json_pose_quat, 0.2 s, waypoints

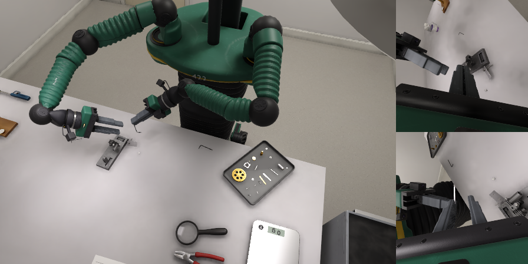R 451 -256 161, -44 68 -58, 54 -32 -78, 27. L 390 -216 147, 45 -72 -53, -40 37 -84, 2. Base. Camera 893 232 985, -53 -18 -83, -33 95 0
{"right": {"position": [0.451, -0.256, 0.161], "rotation": [0.451, -0.810, -0.368, 0.068], "gripper": 0.027}, "left": {"position": [0.390, -0.216, 0.147], "rotation": [0.097, -0.302, 0.821, -0.474], "gripper": 0.002}, "base": [0.000, 0.000, 0.000]}

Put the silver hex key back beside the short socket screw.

{"right": {"position": [0.455, -0.315, 0.132], "rotation": [0.417, -0.756, -0.488, -0.127], "gripper": 0.034}, "left": {"position": [0.427, -0.219, 0.115], "rotation": [0.050, -0.471, 0.808, -0.351], "gripper": 0.000}, "base": [0.000, 0.001, 0.000]}
